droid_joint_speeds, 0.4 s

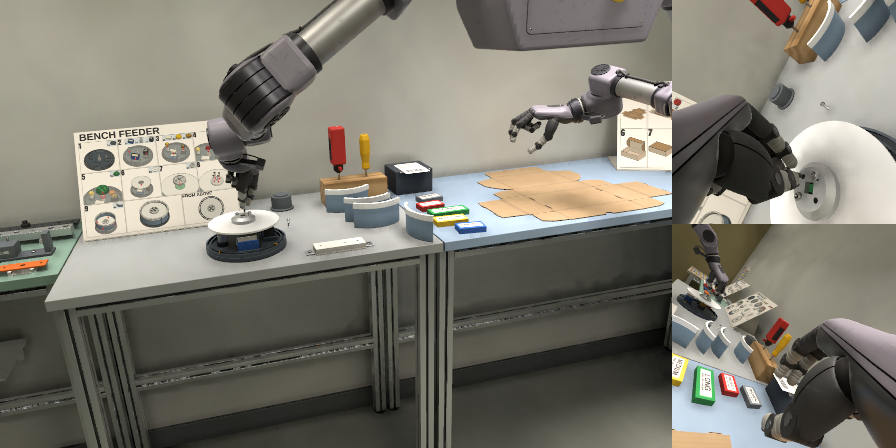R joints -7 34 109 96 -59 -66, 430 -221 178, 25 51 -83, 37 74 56, 40, tips 15 19 124, 23 74 126, 5 75 125, -11 40 66, -27 38 60. L joints -21 56 99 60 -30 -30, 419 526 114, 19 17 -97, -87 48 -8, 3, tips 15 -38 125, 21 -55 125, 5 -58 125, -11 -40 64, -27 -38 58. Torso joints 623. Base. Camera -885 591 503, 92 -20 -34, -23 -97 -6

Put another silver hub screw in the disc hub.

[0.00, 0.01, 0.00, 0.00, 0.00, 0.00, 0.58, 0.000, 0.000, 0.000, 0.000, 0.000, 0.000, 0.000, 0.000, 0.000, 0.000, 0.000, 0.000, 0.000, 0.000, 0.000, -0.06, -0.03, 0.01, -0.10, 0.14, 0.02, 0.99, 0.000, 0.000, 0.000, 0.000, 0.000, 0.000, 0.000, 0.000, 0.000, 0.000, 0.000, 0.000, 0.000, 0.000, 0.000, 0.000, 0.000, 0.000, 0.000]
